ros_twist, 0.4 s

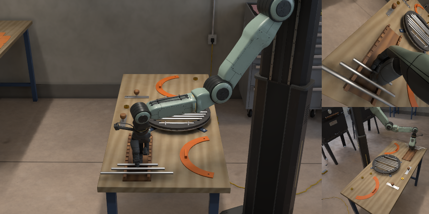R 544 -351 33, 30 22 -93, -74 -56 -37, 13, tips 20 40 148, 30 72 150, 8 72 150, -13 49 80. Base. Camera 1795 726 1140, -71 -54 -45, -60 80 0

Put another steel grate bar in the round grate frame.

twist: {linear: {x: 0.000, y: -0.001, z: 0.001}, angular: {x: 0.00, y: 0.00, z: 0.00}}
gripper: {position: 0.000}
thumb: {thumb_x: 0.001, thumb_y: 0.021, thumb_z: -0.006}
index: {index_x: -0.001, index_y: -0.013, index_z: -0.004}
middle: {middle_x: -0.001, middle_y: -0.012, middle_z: -0.005}
ring: {ring_x: 0.000, ring_y: 0.000, ring_z: -0.002}
cmd_vel: {linear: {x: 0.000, y: 0.000}, angular: {z: 0.000}}
